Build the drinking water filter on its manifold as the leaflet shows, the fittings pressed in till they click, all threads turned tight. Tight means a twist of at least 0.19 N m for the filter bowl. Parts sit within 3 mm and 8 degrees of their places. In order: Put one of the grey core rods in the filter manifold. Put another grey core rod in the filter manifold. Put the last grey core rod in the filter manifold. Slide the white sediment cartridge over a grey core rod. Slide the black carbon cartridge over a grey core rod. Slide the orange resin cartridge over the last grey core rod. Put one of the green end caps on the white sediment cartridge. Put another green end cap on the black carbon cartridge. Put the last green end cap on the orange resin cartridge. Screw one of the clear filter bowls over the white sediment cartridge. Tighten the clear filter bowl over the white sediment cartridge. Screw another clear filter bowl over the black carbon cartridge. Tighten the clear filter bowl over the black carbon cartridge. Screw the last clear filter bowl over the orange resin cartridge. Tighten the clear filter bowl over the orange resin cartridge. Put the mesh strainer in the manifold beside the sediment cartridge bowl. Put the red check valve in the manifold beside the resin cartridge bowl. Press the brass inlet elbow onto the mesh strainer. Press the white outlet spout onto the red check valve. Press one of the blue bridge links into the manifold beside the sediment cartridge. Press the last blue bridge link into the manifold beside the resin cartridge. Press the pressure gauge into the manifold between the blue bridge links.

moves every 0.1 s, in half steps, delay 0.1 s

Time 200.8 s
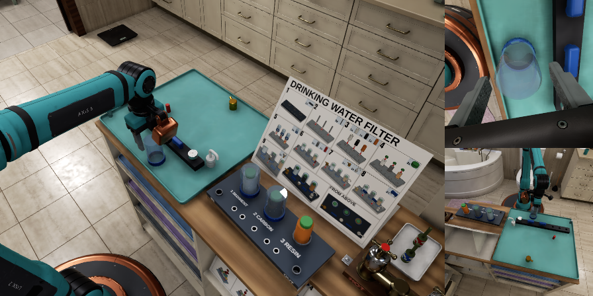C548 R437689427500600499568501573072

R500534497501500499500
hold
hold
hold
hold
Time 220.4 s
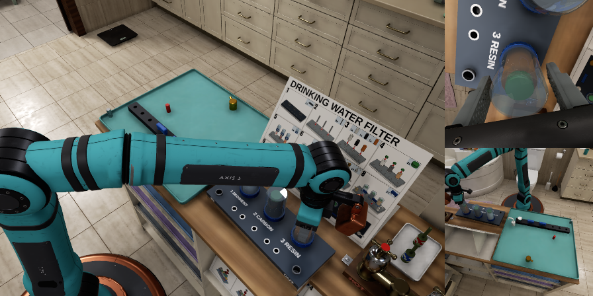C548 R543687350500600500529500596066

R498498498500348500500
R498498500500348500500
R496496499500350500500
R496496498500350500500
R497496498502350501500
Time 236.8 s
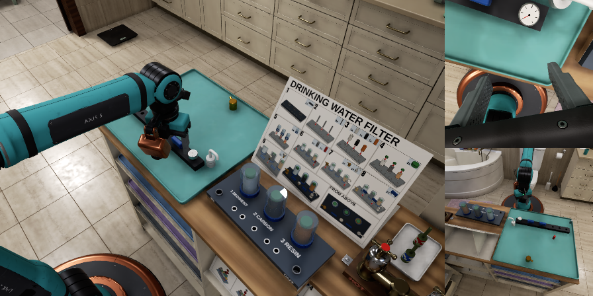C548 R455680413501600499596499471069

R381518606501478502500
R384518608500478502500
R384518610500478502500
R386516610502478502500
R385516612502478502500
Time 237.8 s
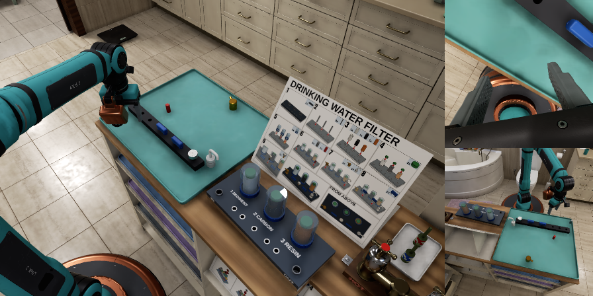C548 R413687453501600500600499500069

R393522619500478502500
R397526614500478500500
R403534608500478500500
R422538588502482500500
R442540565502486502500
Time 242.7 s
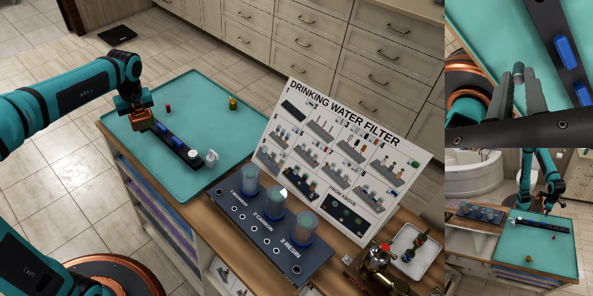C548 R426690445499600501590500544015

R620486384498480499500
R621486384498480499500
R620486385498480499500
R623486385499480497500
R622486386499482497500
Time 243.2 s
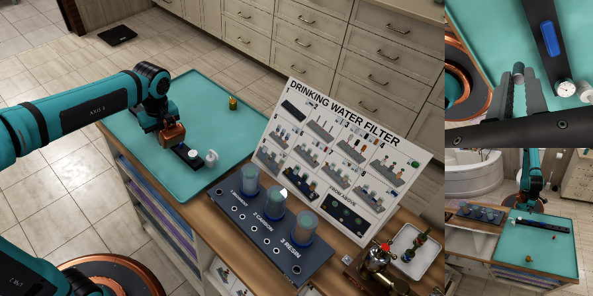C548 R449688425499600500584501555015

R621486385499480497500
R621486385498480499500
R620488386498480499500
R620494387497480497500
R612504393497482497500
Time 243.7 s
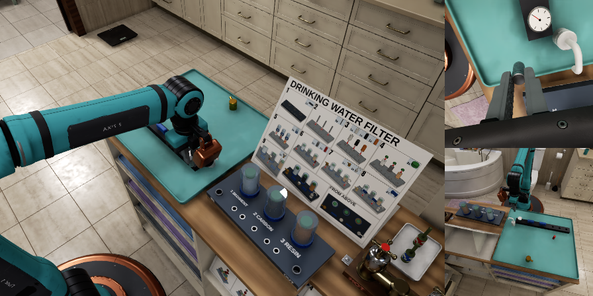C548 R471685404499600501576500565015

R597514407497484497500
R575526430499488499500
R546538456499492499500
R523538478
hold
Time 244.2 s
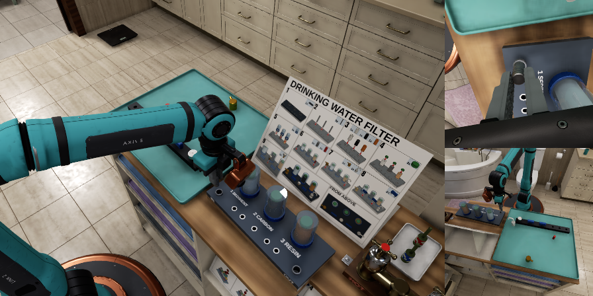C548 R489688388499600500569500572015

R502514496
hold
R499500499
hold
hold
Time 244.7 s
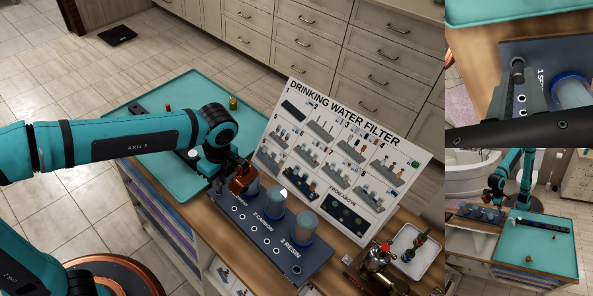C548 R490692387500600500569500573015

hold
hold
R496498501
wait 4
R499500499
R497502497
R497504497
R497508497
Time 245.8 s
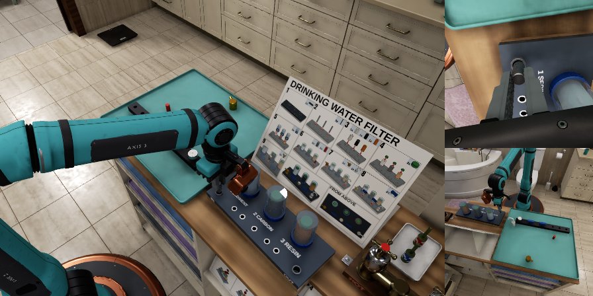C548 R490692387500600500569500573015

R499510499
R497512500
R497512500
R497514500
R499514499
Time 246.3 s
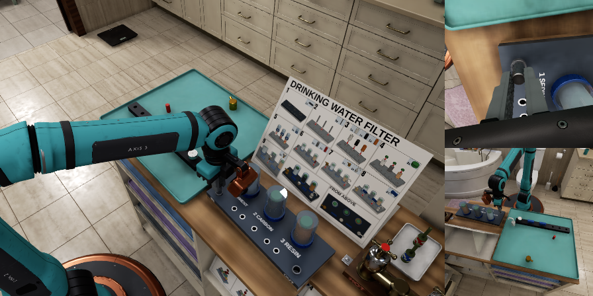C548 R490694387500600500569500573015

R499514499
R499514499
R497514500
R497514500
R497514500
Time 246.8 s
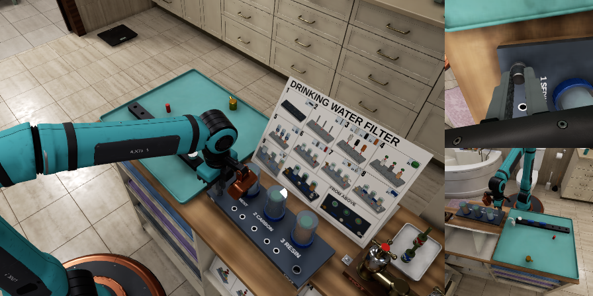C548 R490697387500600500569500573015

R499510499
R499506499
hold
hold
R499498499
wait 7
R497498500500500500517
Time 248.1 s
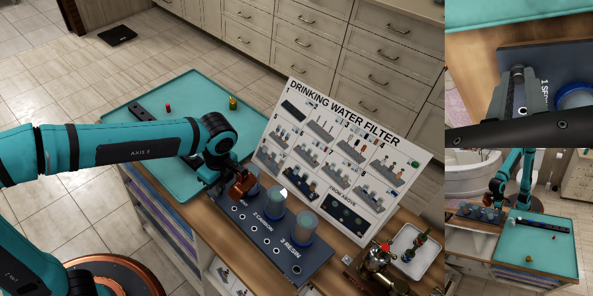C548 R490699387500600500569500573015

hold
hold
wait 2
R499484499
R497462500
R487444512
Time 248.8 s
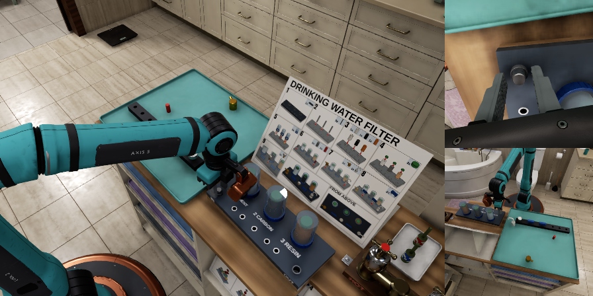C548 R489699387500600500569500573032

R471436530
R447442558
R425454584
R408470604
R399484615
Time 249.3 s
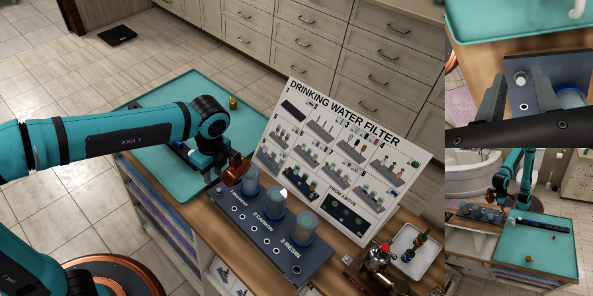C548 R484689393500600500569500573032

R396494620
R399502623
R403504627
R407506632
R414508636
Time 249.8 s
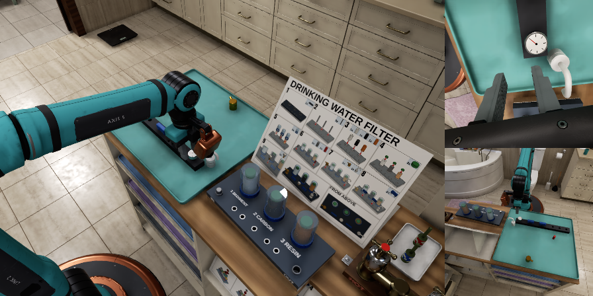C548 R466688415500600499569500573032

R421508641
R431508645
R438508650
R446506653
R453506654
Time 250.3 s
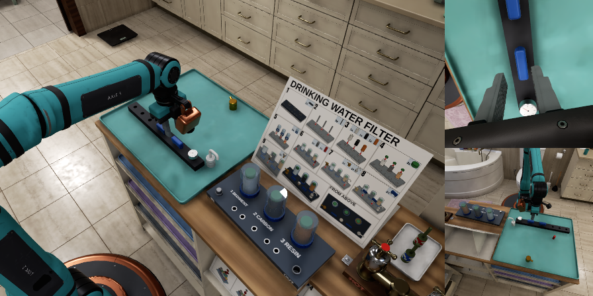C548 R452689441500600499569500573032

R459508654
R463510656
R467516652
R470522646
R475530622
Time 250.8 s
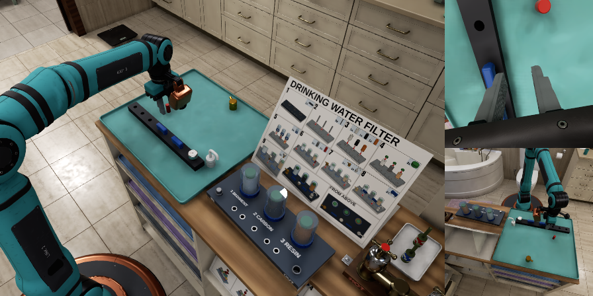C548 R444691470500600499569501573032

R482534591
R488530558
hold
hold
R500502503
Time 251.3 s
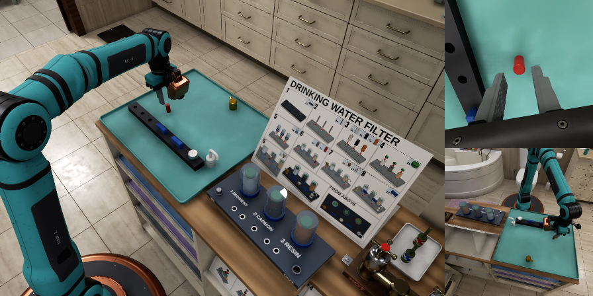C548 R441696487500600499569501573032

hold
hold
hold
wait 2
R502496496
hold
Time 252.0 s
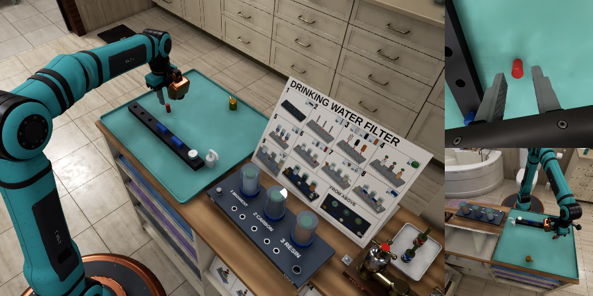C548 R441697488500600500569500573032

hold
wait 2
R500510497
R500522494
R499532493
R499530493
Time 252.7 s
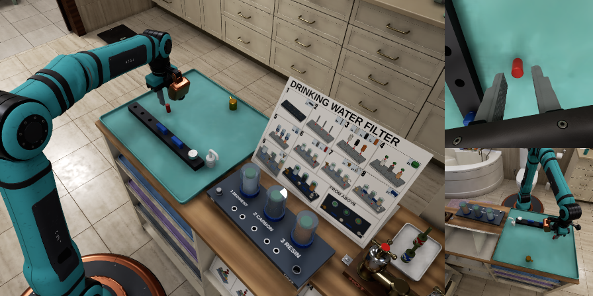C548 R441698488500600500569500573032

R499522493
hold
R500502497
hold
hold
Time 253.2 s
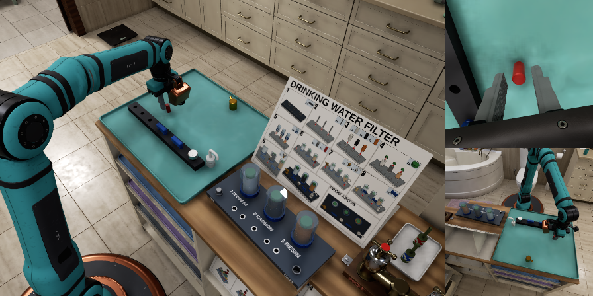C548 R441702487500600500569500573032

R500498497500500500468
hold
hold
hold
R500482497501498499500
R503456494501494499500
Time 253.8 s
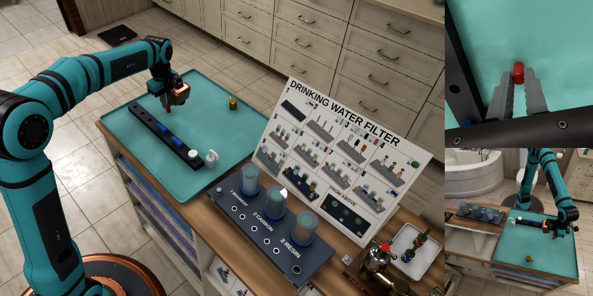C548 R441702487500600500569500573014

R508430479501490499500
R517412457500484500500
R529414425500480500500
R542428392500474500500
R553448369500472500500
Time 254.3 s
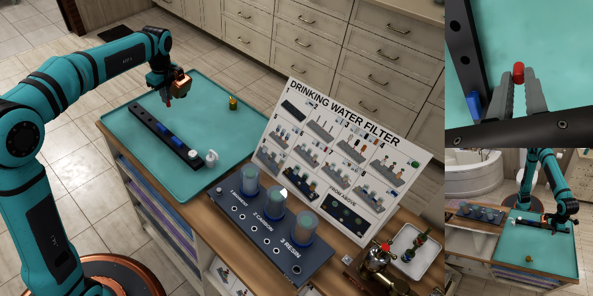C548 R444690480500600500562500578014

R559468354500470500500
R561482348500470500500
R562490347497470499500
R563494345497472499500
R567496347497472499500
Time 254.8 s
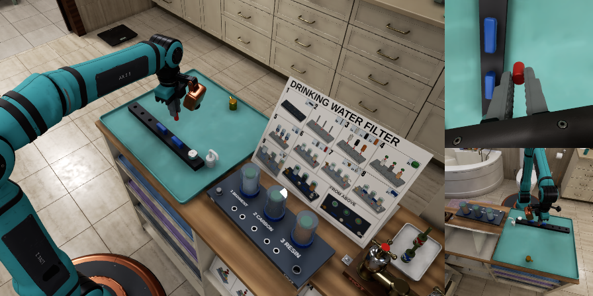C548 R454685454500600501546500589014

R569496347499470498500
R571496349499470498500
R572496349499470498500
R575496351499470498500
R577498353497470499500
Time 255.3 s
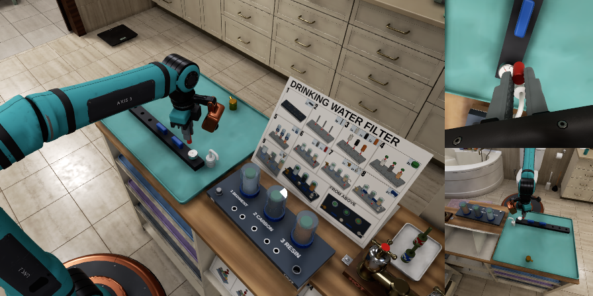C548 R468685426500600501529499596014

R580496355498470499500
R582498355498470499500
R585496355498470498500
R587496357500470498500
R590496358500470498500
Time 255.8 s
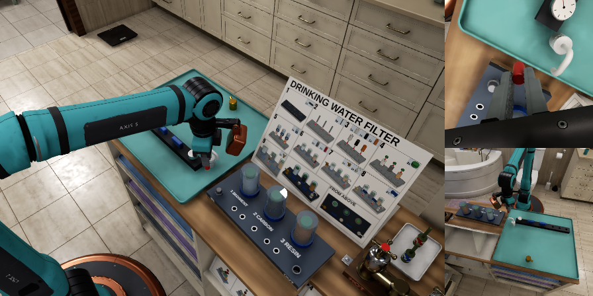C548 R483684400500600501510499600014

R591496360498472498500
R594496360498472498500
R596496362498470500500
R598498363498470500500
R599498364498470500500
